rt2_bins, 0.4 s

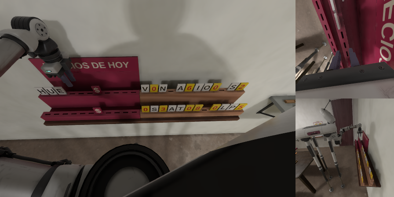R 734 155 1063, 0 0 -100, 93 -37 0, 26. Base. Head -23 52. Camera 239 -29 1429, 56 -24 -79, -39 -92 0

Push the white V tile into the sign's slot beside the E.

0 101 57 128 127 128 128 194 128 128 128 128 128
